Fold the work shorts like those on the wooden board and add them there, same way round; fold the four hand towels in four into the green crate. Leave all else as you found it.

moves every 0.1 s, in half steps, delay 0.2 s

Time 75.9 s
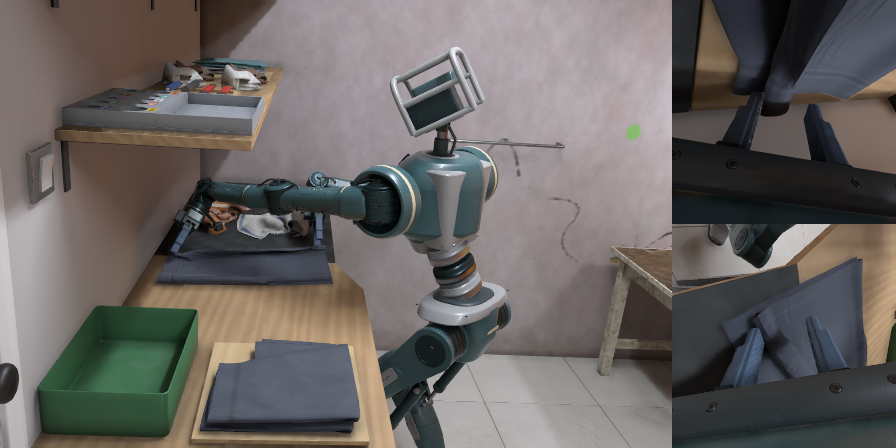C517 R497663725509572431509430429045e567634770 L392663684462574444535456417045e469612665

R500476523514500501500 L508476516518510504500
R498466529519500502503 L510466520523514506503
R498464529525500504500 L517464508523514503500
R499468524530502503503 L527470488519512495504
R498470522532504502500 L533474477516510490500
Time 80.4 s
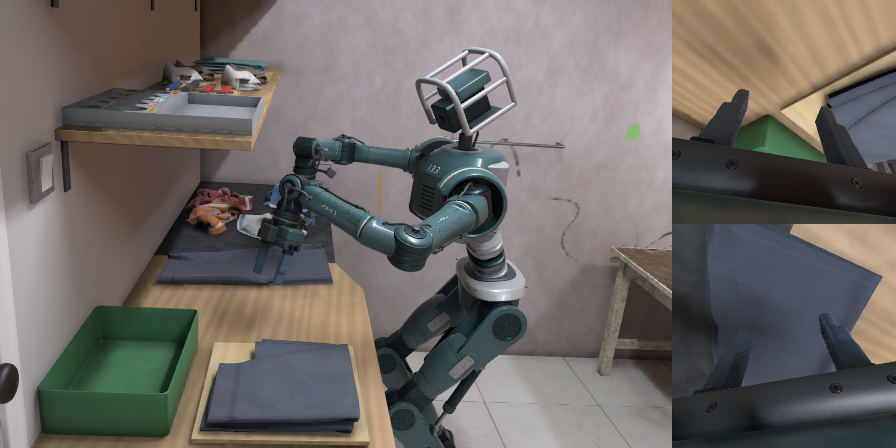C517 R484639699500600500562500421070e512598767 L470641595475594479562499421070e548609573

R482510506500534500503 L490510538498534493503
R481510505500534500500 L490510538498534493500
R479510507500534500500 L492510539498534493500
R481510508500534500500 L492508539499534494500
R481510508500534500503 L490508538499534494504
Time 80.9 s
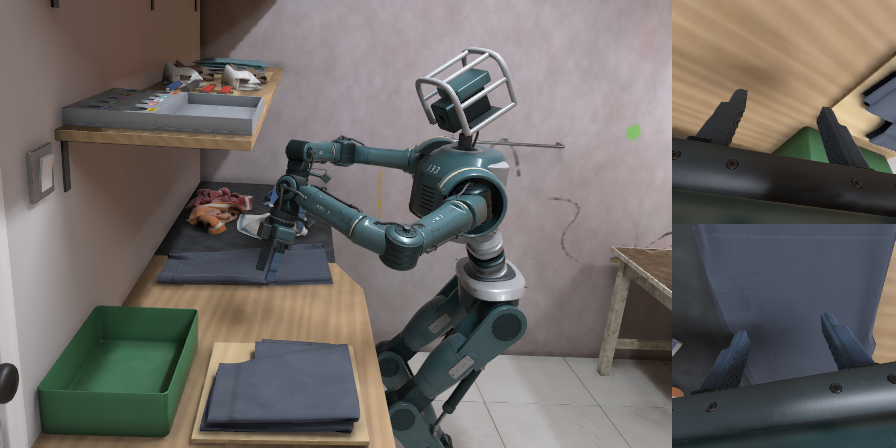C517 R479642701500600500533500406073e512599767 L467643606474595484533493406073e543610577

R482510506500536500500 L490510538498534493500
R482512506500534500500 L490510538498534493500
R481510508500534500500 L492508537498534493500
R479510507500534500504 L492508537498534493503
R479510507500534500500 L493510538498534493500e485496516
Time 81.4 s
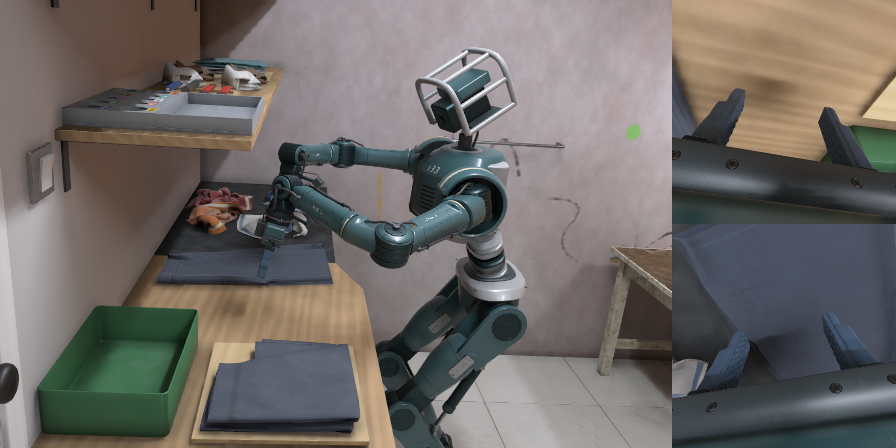C517 R474644703500600500500500400076e512601767 L465646617476597491500490400077e539611581

R482510506500534500500 L492510539499534494500
R482510506500534500500 L490508538498534496500
R481512505500534500503 L490508538497534495503
R481512508500534500500 L492510537498534493500
R481510508502534501500 L493510538498534493500
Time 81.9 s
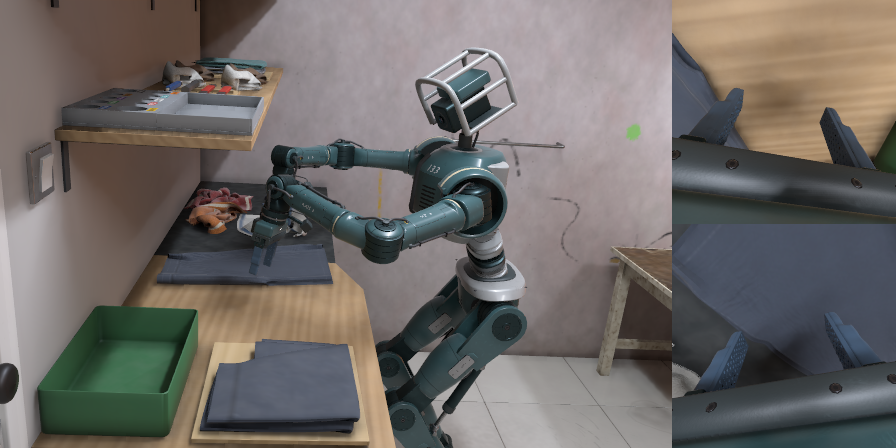C517 R469647705501600500468500405080e512602765 L463648627479598496468489406080e534611587

R481510508500534503500 L493510538498534493500
R481510508499534502503 L492508537498534493504
R481510508500536500500 L492508537499532494500
R481510505500536500500 L493510538498532496500
R481510505500534500500 L492510537497534495500
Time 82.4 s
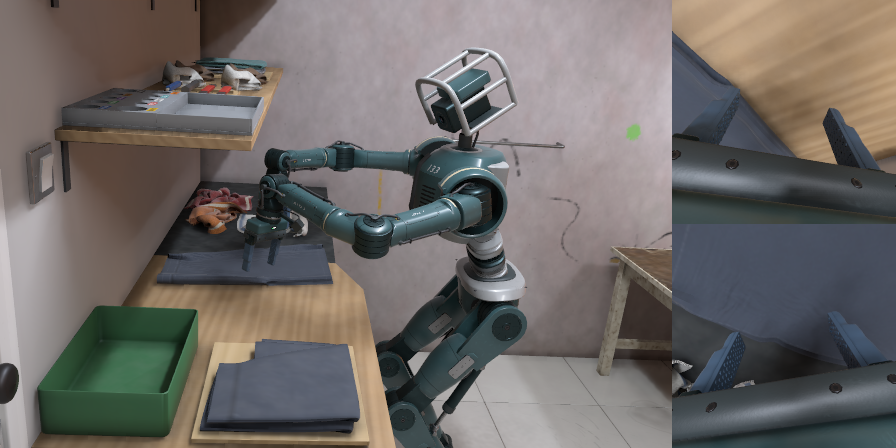C517 R464650707500600500439500421086e512603764 L460651638485599499438490422087e528611594

R481510508500534500504 L492508537498534493503
R481510508500534500500 L492508537498534493500
R482510506500534500500 L493508538498534493500
R482510506500534500500 L493508538499534494500
R479510507500534500503 L492510537498534496503
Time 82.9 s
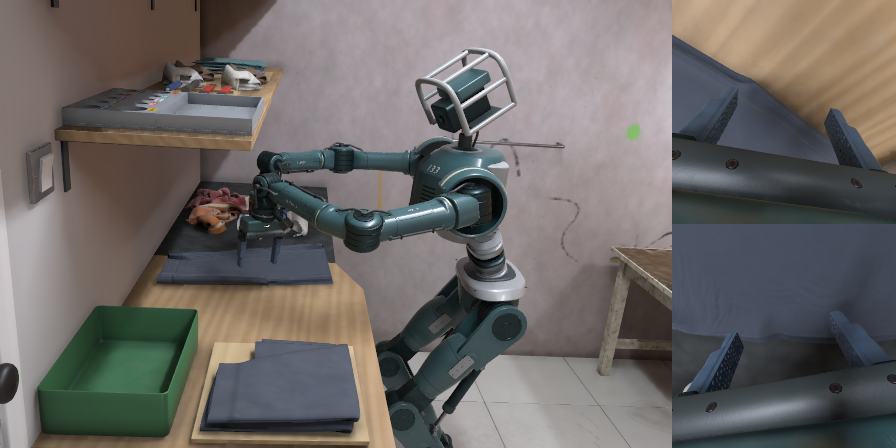C517 R458653709500600500416500445090e511604762 L458653648491600501416493446090e523611603

R479510507500534500500 L491510534497534495500
R481510508499534502500 L493508535498534493500
R481510508499534502500 L492508537498534493500
R482510506500532500500 L494508533497530495500
R490506503502520501500 L497506520498518499500
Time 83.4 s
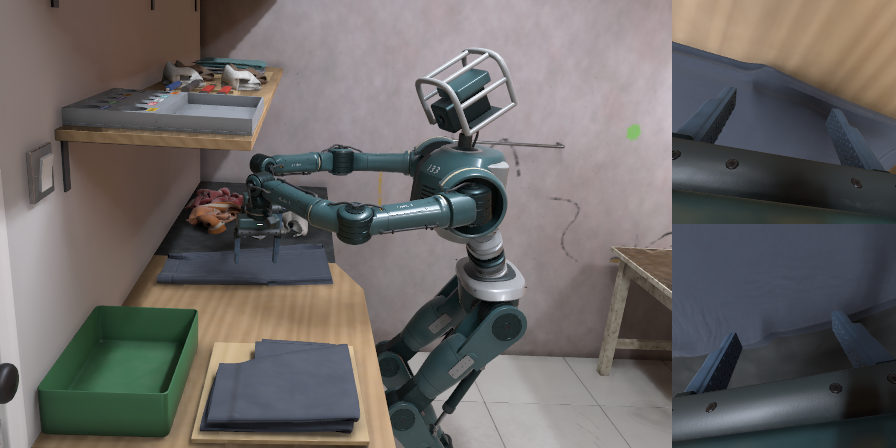C517 R453656711500600500403500475093e511605759 L456656658498600501403498476093e519610615

R497502500502506501503 L498502506500506500503
hold
hold
hold
hold
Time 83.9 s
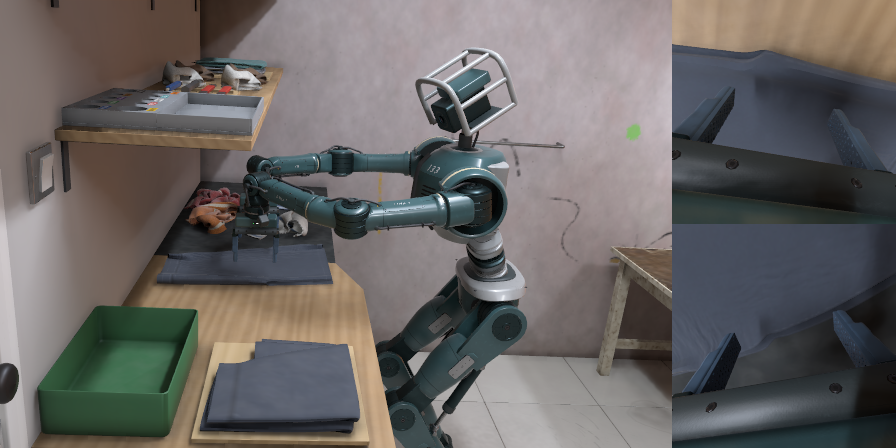C517 R451657712500600500400500490096e511605757 L455657663500600500400500490096e518610621

R500542500 L500542500e500510500
R500578500 L500580500e504530501
R500570500 L500570500
R500536500 L500536500
R501518498 L500520500500502500497
R500518500 L500518500
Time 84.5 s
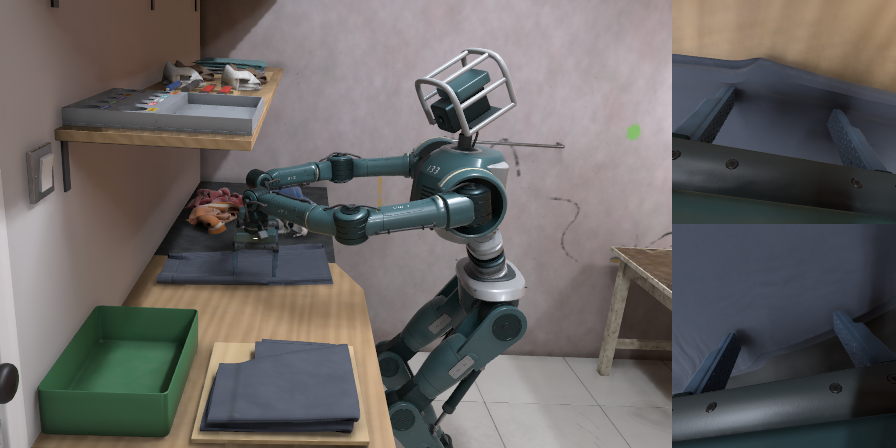C517 R450669712500600500400500490096e511611756 L455669663500600500401500490096e518614621

R500512500500500500497 L500512500500500500500
R500508500
hold
hold
hold
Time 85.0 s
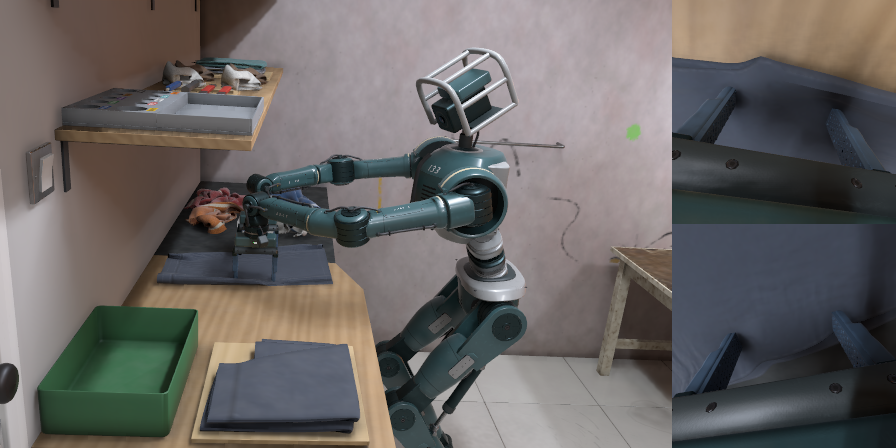C517 R451671712500600500400500490093e511612756 L455671663500600500400500490093e518615622

hold
R498508499500500500493 L500510500500500500494
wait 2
R499508502
R499508502500500500493 L500512497500500500492
hold
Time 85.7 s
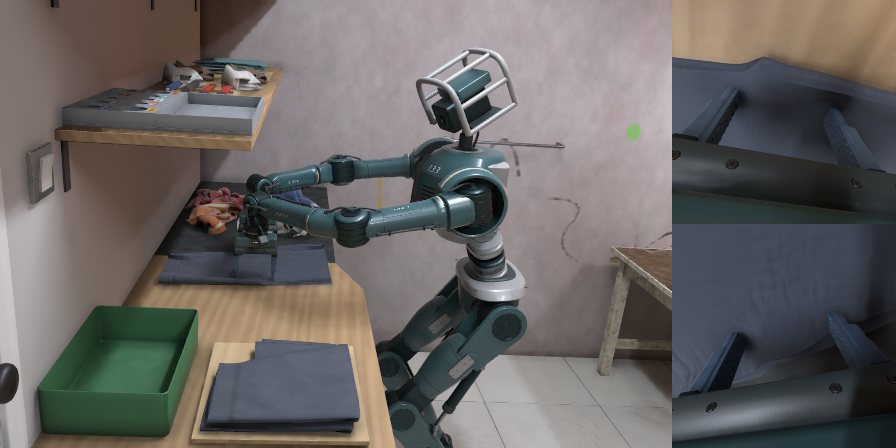C517 R451671712500600500400500490087e511612755 L455671663500600500400500490087e518616622

hold
hold
R499508502500500500493 L498512499498500499494
hold
hold
hold
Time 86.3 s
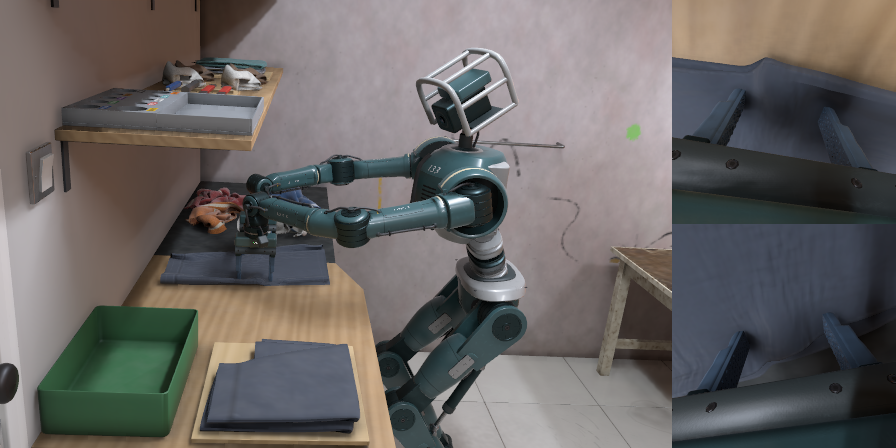C517 R451671712500600500401500490074e511612756 L455671663500600500400500491075e518616622

R497508500500502500493 L501512498500500500492
hold
hold
hold
R499508502500500500493 L500512497500500500494
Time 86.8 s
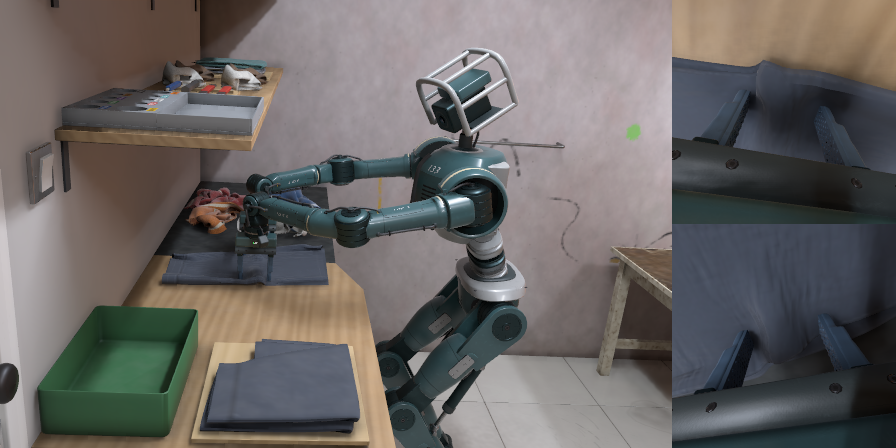C517 R451671712500600500400500491068e511612756 L455671663500600500400500491067e518616621

hold
hold
hold
R499510502500500500493 L500512497498500499492
hold
hold
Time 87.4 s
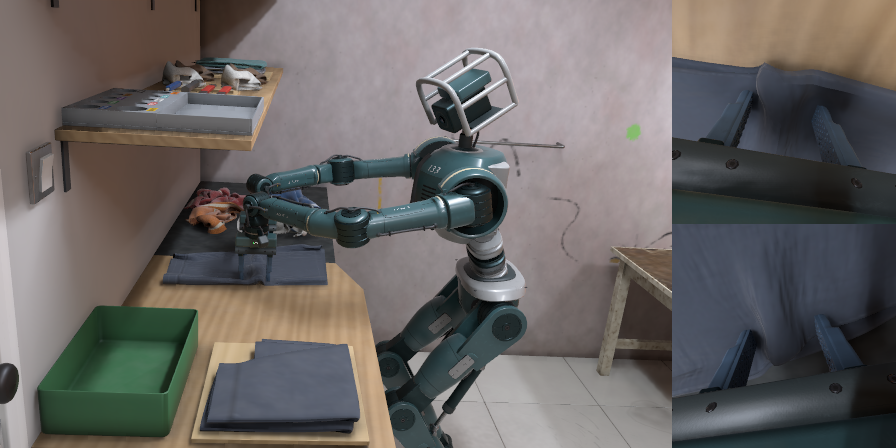C517 R451671712500600500400500490061e511612756 L455671663499600501400500491062e518616621

hold
R497508500500500500493 L498512499500500500493
hold
hold
R499510502
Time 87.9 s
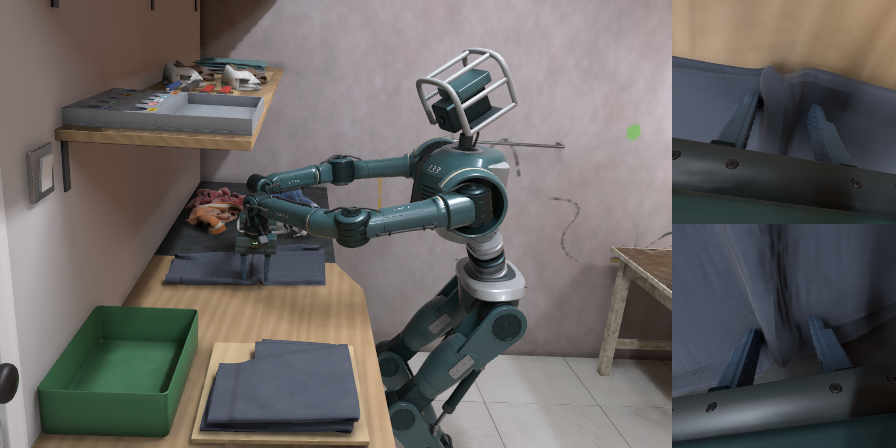C517 R451671712500600500400500490049e511612756 L455671663500600500400500491048e518616622

hold
hold
R499510502501500498509
hold
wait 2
R500508500500500500507
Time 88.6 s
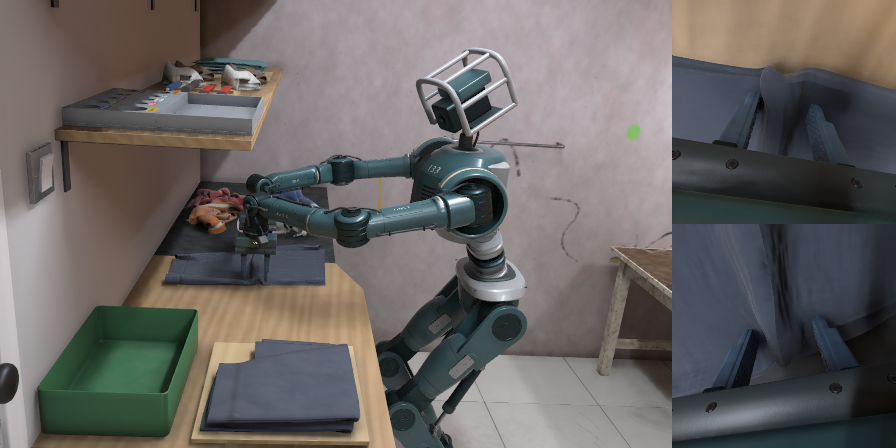C517 R451671712500600500400500490057e511612755 L455671663500600500400500491048e518616621

hold
hold
hold
R499510502500502500508
hold
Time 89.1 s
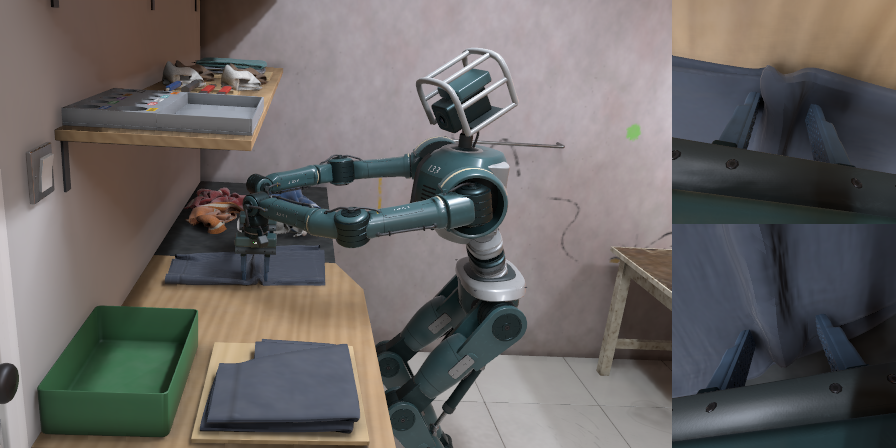C517 R451671712500600500401500490064e511612756 L455671663500600500400500491048e518616621

hold
hold
R500508500501500498508
hold
hold
hold
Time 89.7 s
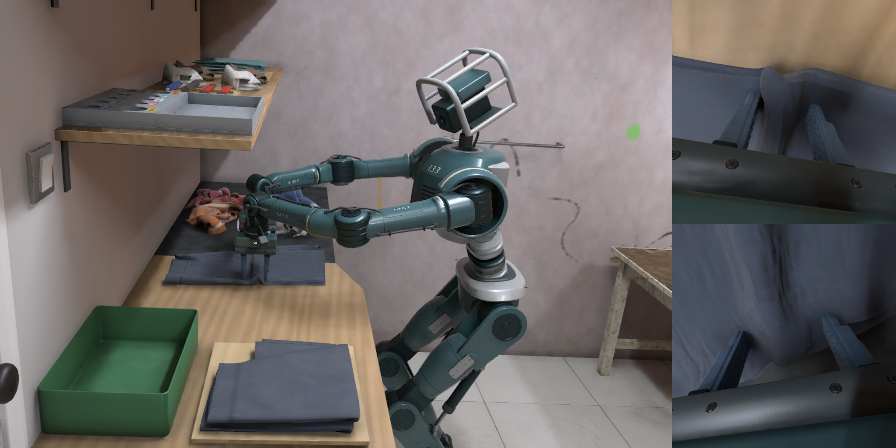C517 R451671712500600500400500491079e511612755 L455671663500600500400500491048e518616621

R500508500500500500508
hold
hold
hold
R500508500500500500508
hold
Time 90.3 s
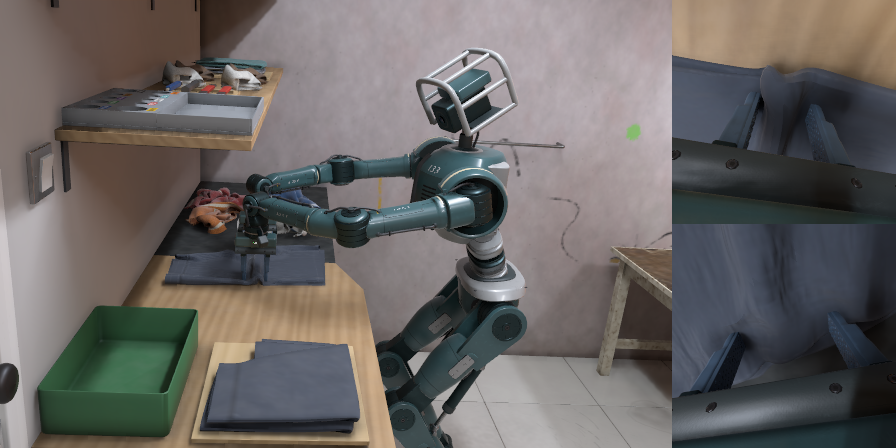C517 R451671712500600500400500490086e511612755 L455671663500600500400500491048e518616621

hold
hold
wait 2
R500490503
R500472503498500499500
R497474508487498500500
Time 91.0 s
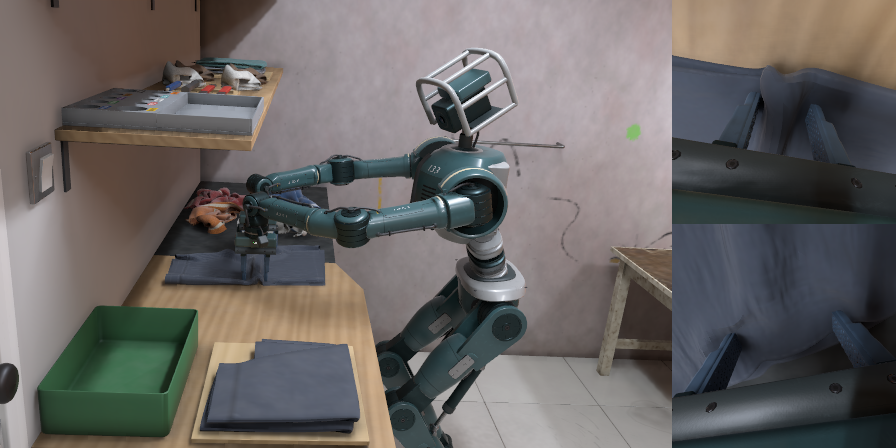C517 R451671712500600500400500490094e511612755 L455671663500600500400500491048e518616621

R497486513476496499500
R496494518470498499500
R496496515468498498500
R498494516468496498500
R498494516472496501500
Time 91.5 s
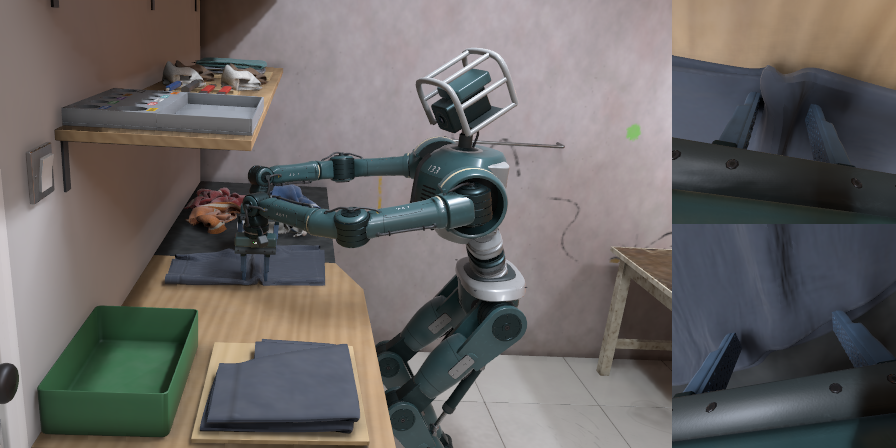C517 R450666715500598482401498489094e513612764 L455671663500600500400500491048e518616621

R497496510482498501500
hold
hold
hold
hold
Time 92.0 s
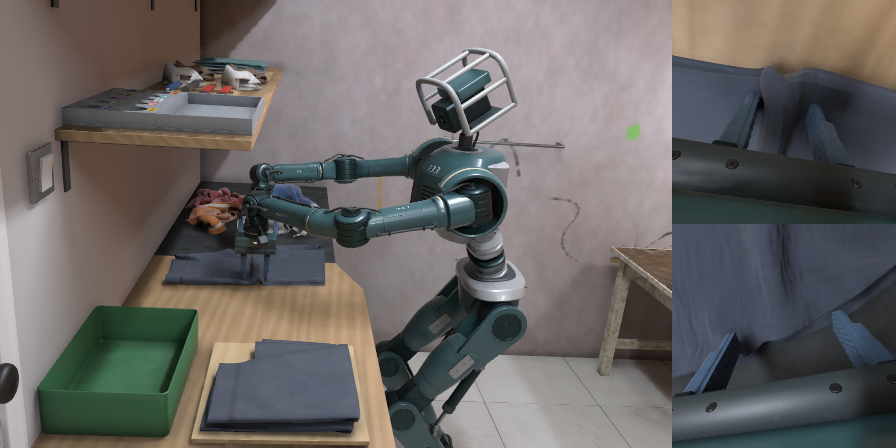C517 R450665717501594465401496487094e515615773 L455671663500600500400500491048e518616621

R498502499
R498504499
R498504499
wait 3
R498506499492496494500
R500512497483494486500
R502514497478494486500
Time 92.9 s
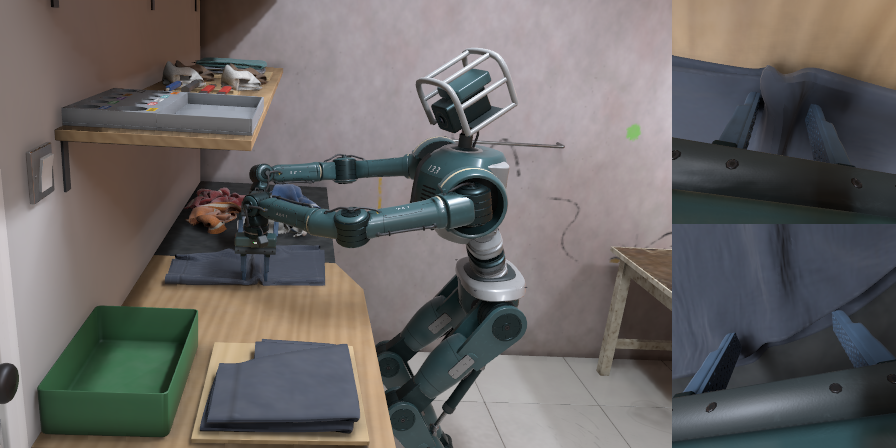C517 R450665717501594466401496487094e515616772 L455671663500600500400500491048e518616621

R502514497480494487500
R501514498489496491500
R498516499
R498518499
R499518502
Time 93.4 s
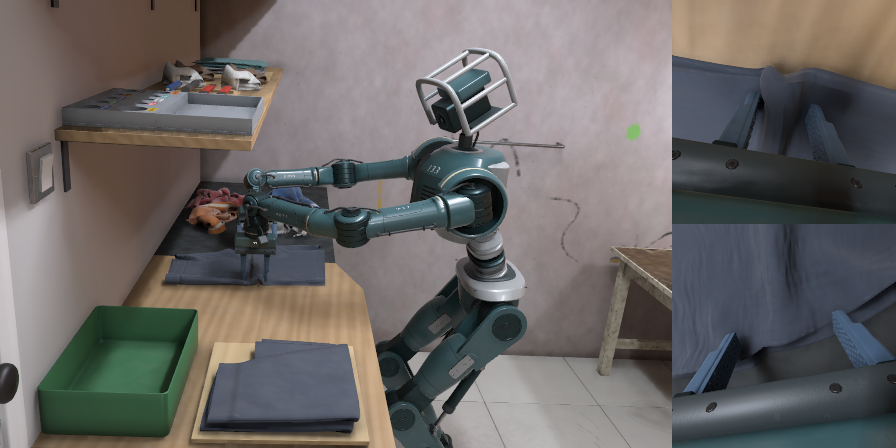C517 R451668716513587452402504482094e514618768 L455671663500600500400500491048e518616621

R499512502
hold
hold
R502510501500500497491
R506510502500500497490
R509510502502500497490
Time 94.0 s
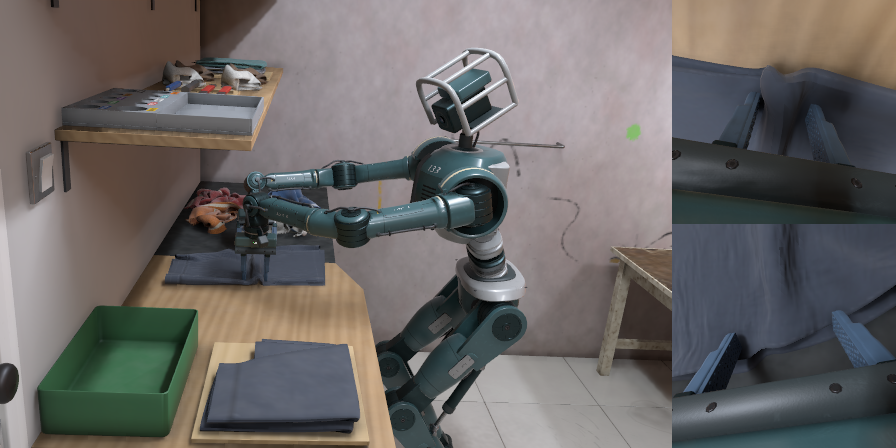C517 R451670716512587451402503481094e515619767 L455671663500600500400500491048e518616621

R509510502502500497490
R510510503
R510510503501500496490
R510510503
R510510503501500496495
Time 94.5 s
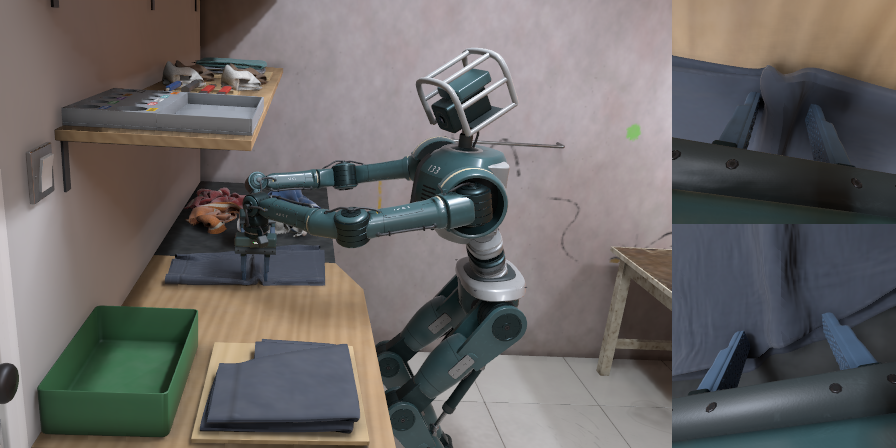C517 R452670716512586451402503481075e515620769 L455671663500600501400500491048e518616621

R512510501
R512510501504498495492
R512510501
R510510503502498494494
R510510503
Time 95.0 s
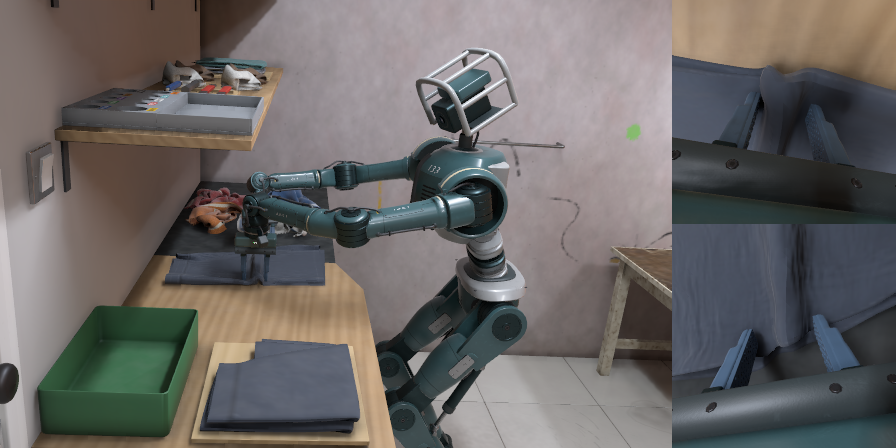C517 R454670717514586451402505481055e516621771 L455671663500600500400500491048e518616621

R510510503
hold
hold
hold
R508510503502498494494 L504512498498500499492
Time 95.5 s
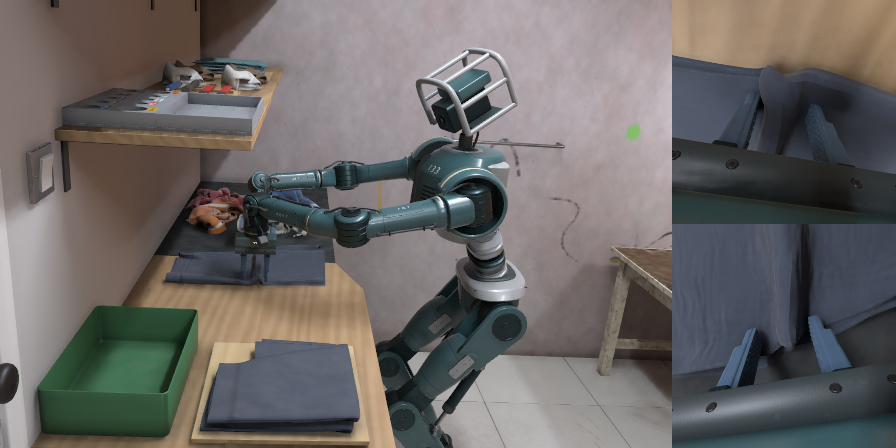C517 R455670717515586451402506480049e516621772 L455671663500600500400500491048e518616621

R510510503502498494490 L506512499498500499490
R510512503502498494500 L507512498500498500490
R510510503502498494492 L507512498500498500490
R510510503503498492500 L508512499
R510510503503498492495 L508512499498500499492
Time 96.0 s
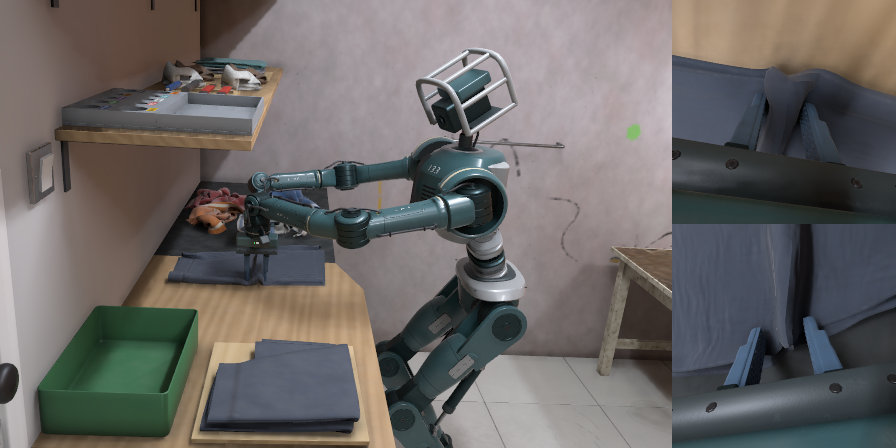C517 R456670717517586451402507479036e516621772 L456671663499600500400499490032e519616621

R512512504 L508512499
R512512504502498494493 L508512499498500499494
R512510504 L508512499
R510510503505500497500 L508512499
R508512503516502502500
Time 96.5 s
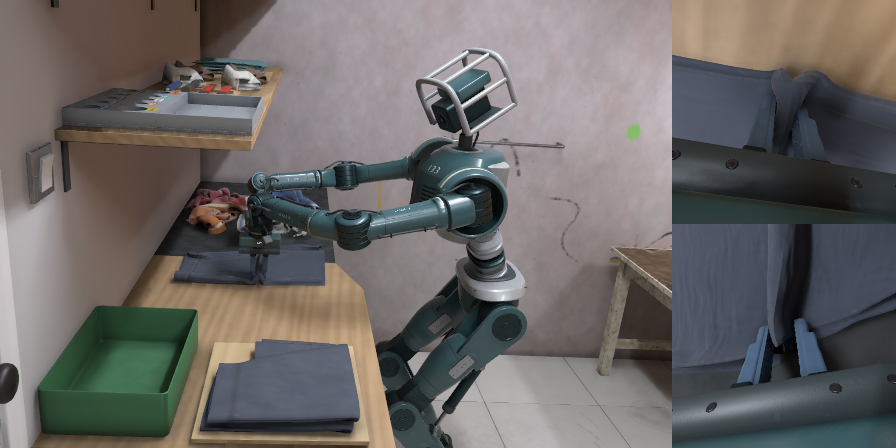C517 R458670717520585452403510478023e516621772 L458671663499600500400499490017e519616619

R506512505528506507500
R506512505532506507500
R505510504533504510500 L504510498
R505510504534504512500
R505508504533502510500
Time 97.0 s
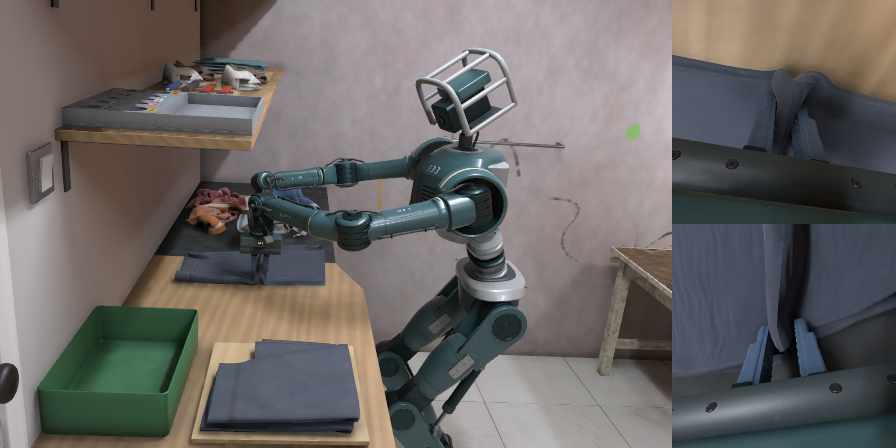C517 R458671717513594468402507483023e516619774 L459671663499600500400499490017e519616618

R503508502531502509500
R502506504528502509500
R502506504519500505500
hold
hold
